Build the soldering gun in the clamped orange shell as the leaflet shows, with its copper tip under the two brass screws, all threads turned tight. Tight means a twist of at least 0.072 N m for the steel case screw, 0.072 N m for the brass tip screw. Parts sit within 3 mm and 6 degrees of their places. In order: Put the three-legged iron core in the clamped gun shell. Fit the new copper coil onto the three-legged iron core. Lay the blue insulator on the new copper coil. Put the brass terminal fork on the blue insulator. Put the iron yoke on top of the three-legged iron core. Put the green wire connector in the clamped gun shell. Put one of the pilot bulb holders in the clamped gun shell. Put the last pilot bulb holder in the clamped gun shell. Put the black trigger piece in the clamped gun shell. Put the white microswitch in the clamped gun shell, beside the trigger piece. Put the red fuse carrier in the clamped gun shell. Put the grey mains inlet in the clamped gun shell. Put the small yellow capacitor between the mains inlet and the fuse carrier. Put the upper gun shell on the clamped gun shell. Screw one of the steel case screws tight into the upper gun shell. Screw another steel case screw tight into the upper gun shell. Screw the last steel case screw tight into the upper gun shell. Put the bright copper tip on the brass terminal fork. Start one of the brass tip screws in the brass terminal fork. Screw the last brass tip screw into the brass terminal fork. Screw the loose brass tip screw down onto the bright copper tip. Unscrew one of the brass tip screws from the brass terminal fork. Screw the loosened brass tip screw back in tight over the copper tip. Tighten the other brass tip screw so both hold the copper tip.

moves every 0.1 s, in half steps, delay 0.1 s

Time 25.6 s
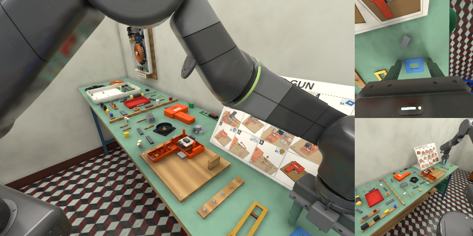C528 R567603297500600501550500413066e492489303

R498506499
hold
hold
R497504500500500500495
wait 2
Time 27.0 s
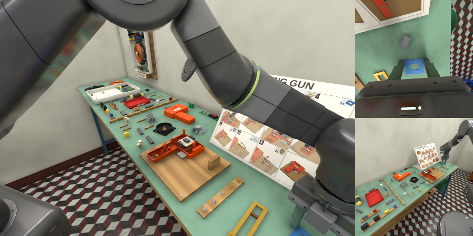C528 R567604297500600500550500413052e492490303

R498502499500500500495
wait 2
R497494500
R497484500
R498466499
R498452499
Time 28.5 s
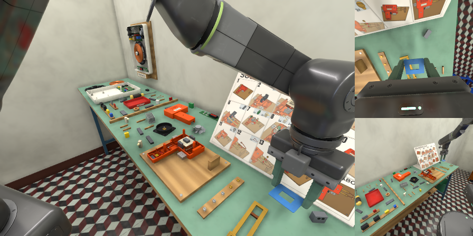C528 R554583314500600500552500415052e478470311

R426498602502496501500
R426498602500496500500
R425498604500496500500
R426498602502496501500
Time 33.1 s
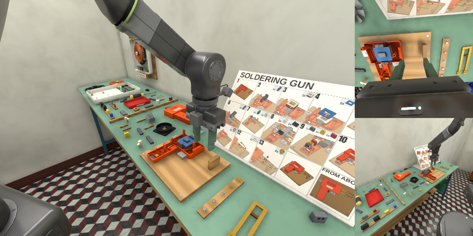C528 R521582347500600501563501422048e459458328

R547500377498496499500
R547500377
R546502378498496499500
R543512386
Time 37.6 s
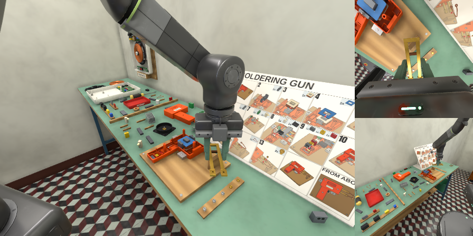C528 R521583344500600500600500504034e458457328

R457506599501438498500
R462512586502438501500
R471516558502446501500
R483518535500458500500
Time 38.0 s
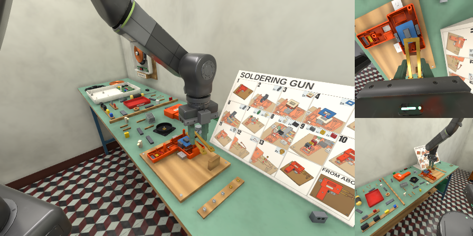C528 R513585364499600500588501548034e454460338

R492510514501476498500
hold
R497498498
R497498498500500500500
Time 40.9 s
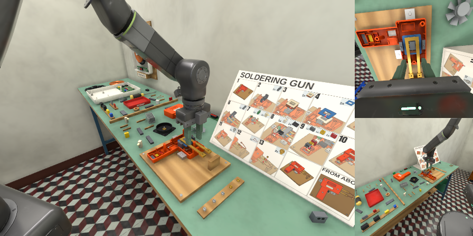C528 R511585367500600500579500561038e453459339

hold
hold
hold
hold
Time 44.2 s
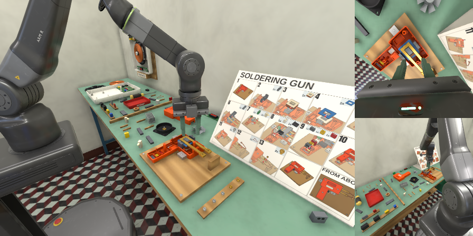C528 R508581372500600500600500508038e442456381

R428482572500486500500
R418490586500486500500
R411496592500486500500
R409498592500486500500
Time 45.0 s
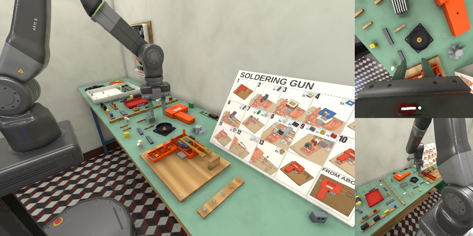C528 R473578406500600499596500528038e418444398

R411498592501486498500
R410500593500486500500
R410500593502486501500
R411500592502486501500
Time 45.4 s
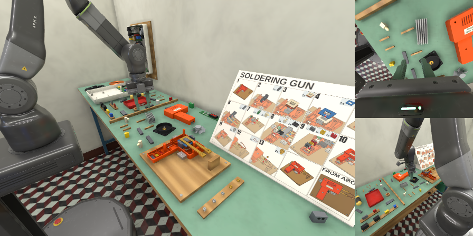C528 R453578426501600499593500538038e406442407

R411498592502486501500
R410498593502486501500
R410500593502486501500
R413504593502486501500
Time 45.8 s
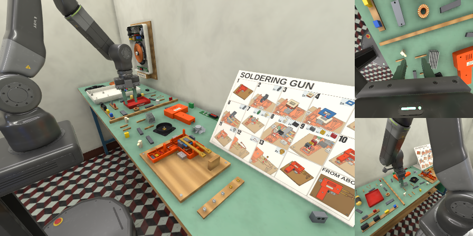C528 R434578445500600499588500547038e395441415

R414512591502484501500
R425530579502484501500
R442546562502486501500
R466548538502488501500
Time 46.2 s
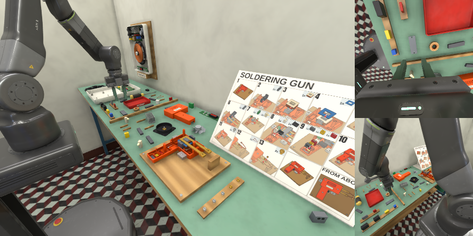C528 R417583462501600499582500557038e387446427

R485542519502490501500
R495524504
R500508500
hold
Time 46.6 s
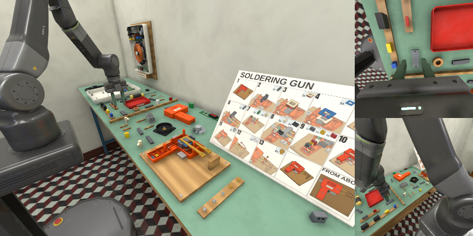C528 R413590466500600500579500561038e387450432

hold
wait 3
R501498496
hold
hold
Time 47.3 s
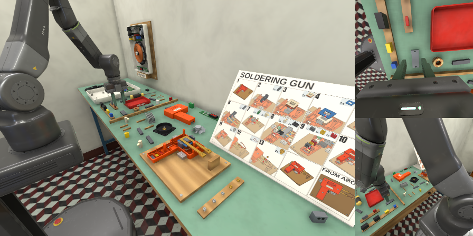C528 R414590466500600500579500561038e388449432

R500500497
hold
R505502493
R514504488500502500500
R518512485500504500500
R512520489
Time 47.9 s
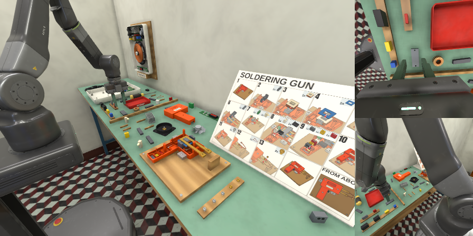C528 R416591465500600500580500560038e389450433

R505534493
R502548497
R501546498
R498532499
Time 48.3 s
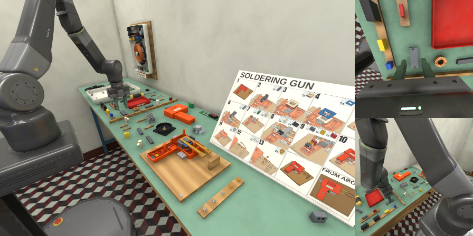C528 R417600464500600500580500560038e392456440

R498516499
R500508497
R500504497
R500502497
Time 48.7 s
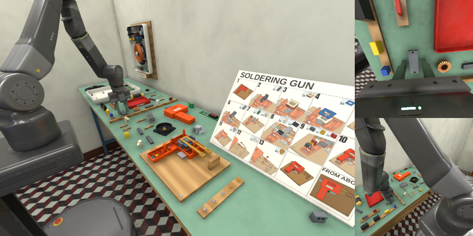C528 R417603464500600500580500560038e393458442

hold
R500498497500500500462
hold
hold
hold
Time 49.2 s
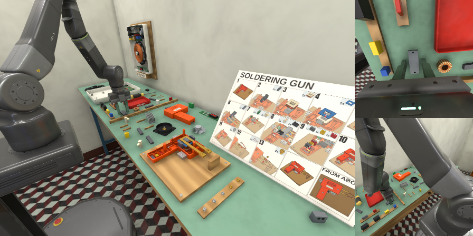C528 R417604464500600500580500560031e393458442

hold
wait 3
R501490498
R501480498
R500466497
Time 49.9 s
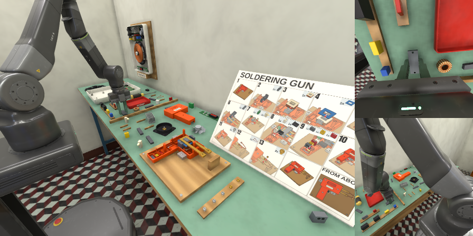C528 R417602464500600500580500560023e392457441

R500454497
R498444499
R501438496500502500500
R514440483500512500500
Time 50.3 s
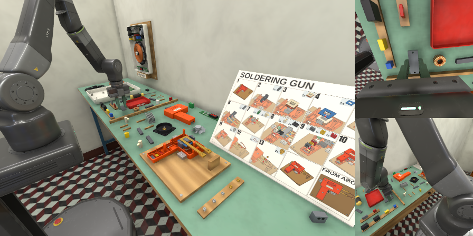C528 R417593464500600500580500559023e390450432

R532446464500524500500
R559460436500536500500
R582474414500542500500
R595488403500544500500
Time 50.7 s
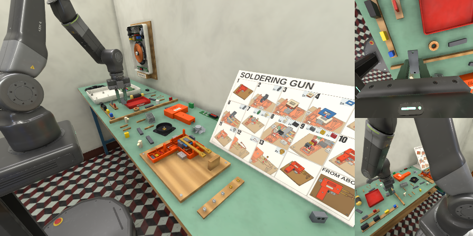C528 R426583455500600500591500542023e395444420

R596496401498544499500
R595500403500544497500
R595500403500544497500
R596500401498544499500
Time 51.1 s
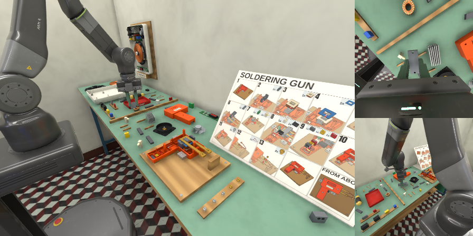C528 R447582434500600500599500511023e407443411

R596500401498544499500
R594500400498544499500
R594498400498544499500
R596498401500546500500
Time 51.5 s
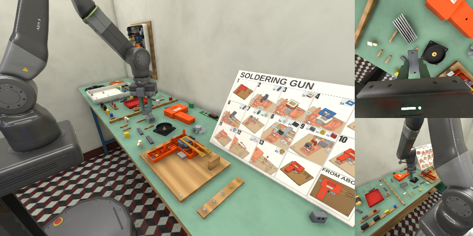C528 R467582414500600500598500479023e420446401

R595500403500546500500
R595500403498544499500
R595502403498544499500
R590506407500544497500
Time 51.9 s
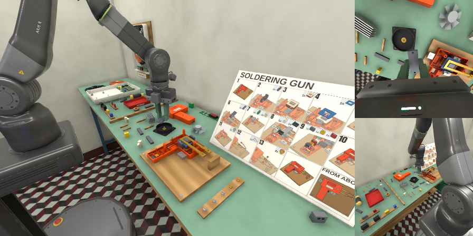C528 R488582394499600500585501448023e433451390

R580512417498544499500
R557520440498538499500
R535524464498530499500
R513516485498518499500
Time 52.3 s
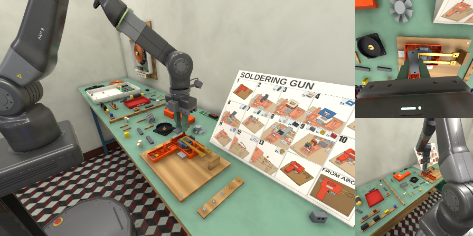C528 R503586378499600500566500425023e443458384

R502504497
hold
hold
hold
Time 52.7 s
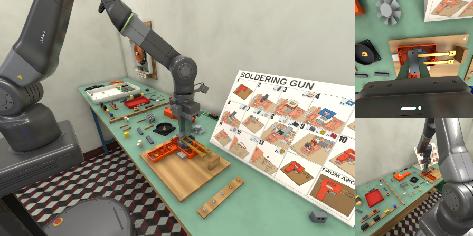C528 R504587377500600499562500422023e444459384

hold
R496498502
R495498504
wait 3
R501500491501502498500
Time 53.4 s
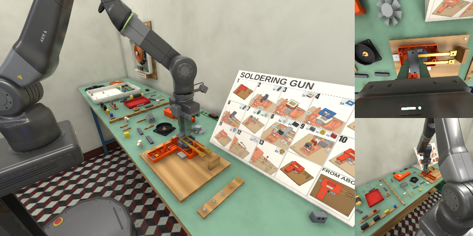C528 R504587378500600499562500422023e444458384

R504502481501504498500
R503506482
R501508491500502500500
R500510497
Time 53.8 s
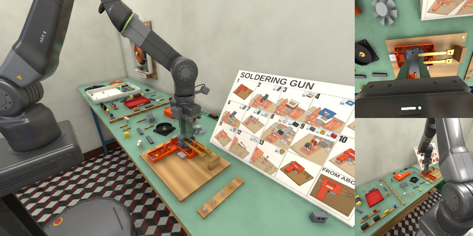C528 R505588375500600500561500421023e445460382

R498510499
R497510500
R497508500
R497504500
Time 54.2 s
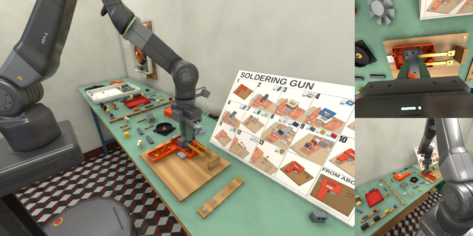C528 R505591375500600500561500420023e447461382

hold
hold
R497500500500500500510
R497500500500500500506
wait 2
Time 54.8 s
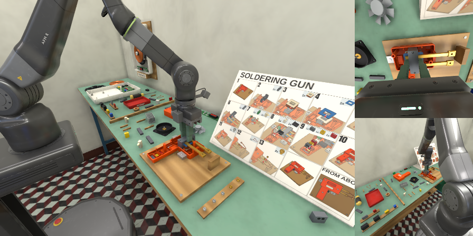C528 R505591375500600500561500420034e447461383

hold
hold
R497498500
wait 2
R497494500
R497486500
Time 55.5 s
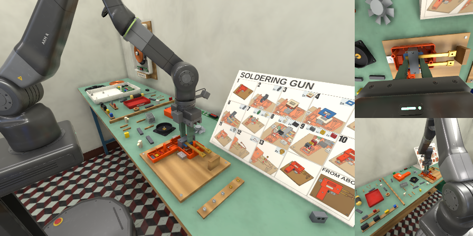C528 R505591375500600500561500420029e447461383

R497478500
R498474503500500500515
R502468526501500498500
R505466555502500497500
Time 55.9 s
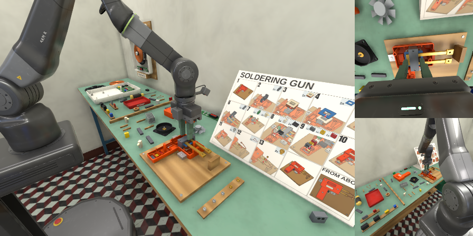C528 R505587375500600500561500420029e444458383

R509474589502500497500
R514486612502500497500
R516494624502500497500
R515498625502500497500
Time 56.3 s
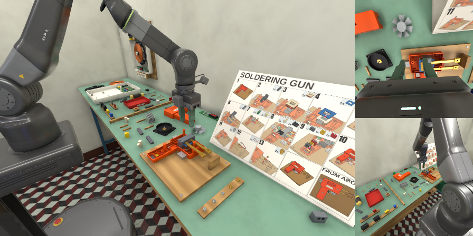C528 R508582395502600502561500420044e441458394

R515498625503500495500
R516498624503498495500
R514498622503498495500
R516498624
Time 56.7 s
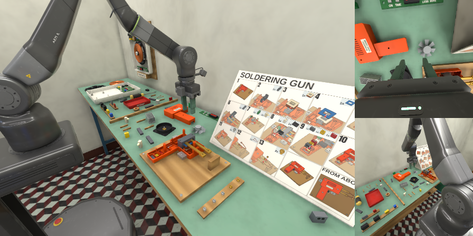C528 R511583422505600503561499421044e440463407

R515498625505500496500
R515500625505500496500
R514500622503500495500
R516504621503500495500
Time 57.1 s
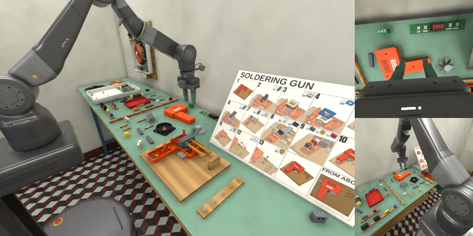C528 R514583449507600505561500421044e440470420

R514514612
R513524597504500498500
R509530565505500496500
R504530532503500495500
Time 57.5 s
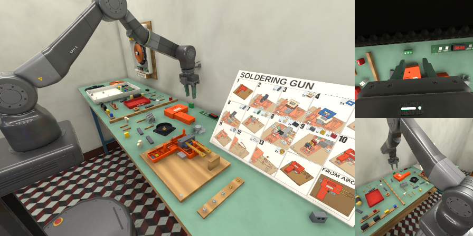C528 R517587471509599507561500421044e441481431

R500518510
R499508502
hold
hold
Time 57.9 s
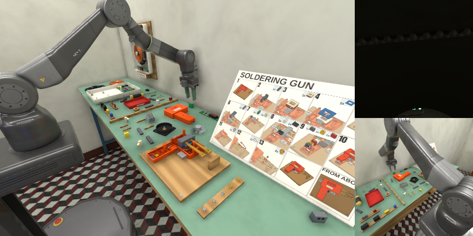C528 R517590474511599508561500421044e442483432

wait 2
R500498497
hold
R500498497
hold
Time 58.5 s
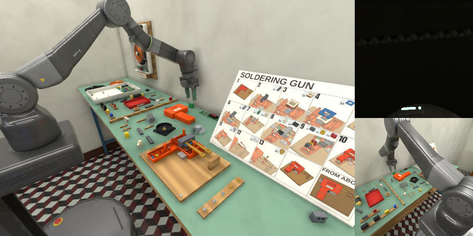C528 R517590474511599508561500421044e442482432

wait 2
R497506498500496500500
R495514494500492500500
R496526495
R498532499
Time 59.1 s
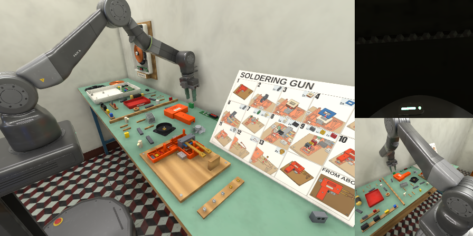C528 R517593473511599508564500423044e442484432

R498528499
R498518499
R498510499
R498506499
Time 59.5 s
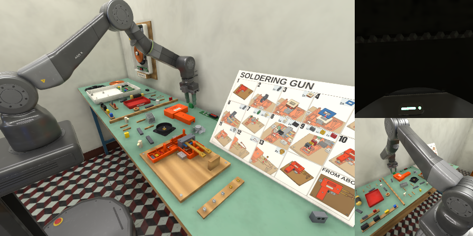C528 R517598473511599508564500423044e444486433

R498502499
hold
R498498499501500498460
R498498499501500498460
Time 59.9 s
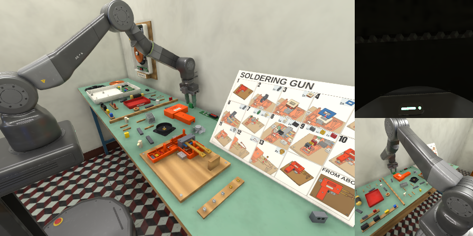C528 R517599473511599509564500423044e444486433

R498498499500500500460
hold
R500498500500500500471
hold
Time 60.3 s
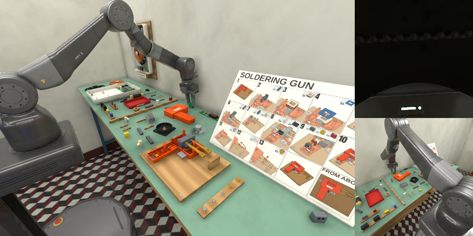C528 R517599473511599509564500423029e444486433

hold
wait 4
R498490499
R498480499
R498466499
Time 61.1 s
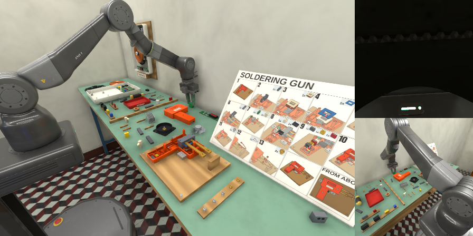C528 R517597473511599509564500423029e443485433

R498454499
R498444499
R498438496500502500500
R494440481500514500500
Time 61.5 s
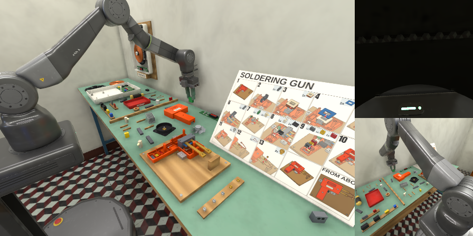C528 R517586473511599509563500423029e441479430

R490448459500528500500
R483462422500540500500
R477474393500548500500
R471486377500552500500
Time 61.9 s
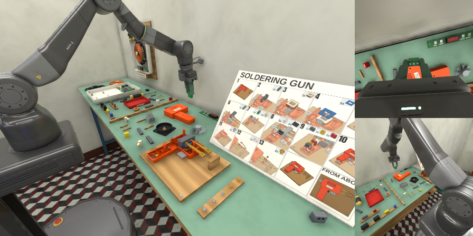C528 R514578458513599506540500408029e437468422

R469494373499552502500
R468498375499552502500
R470498376500552500500
R470498376500552500500
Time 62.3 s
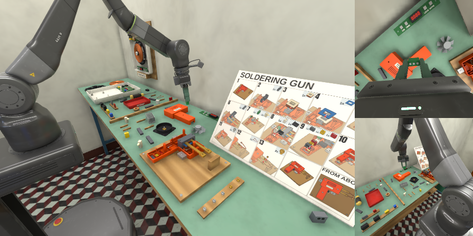C528 R508577432514599501503500400029e434458410

R471498374499552502500
R468500375499552502500
R468502375498552499500
R468508378498552499500
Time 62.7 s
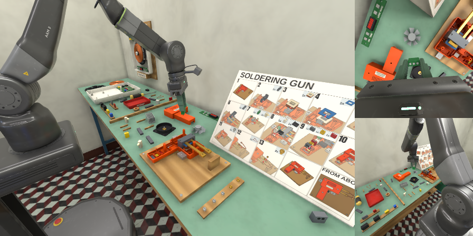C528 R502578405513599495465500407029e432452398

R471520384500552500500
R476540405499552502500
R481554430497550500500
R489554460498544499500
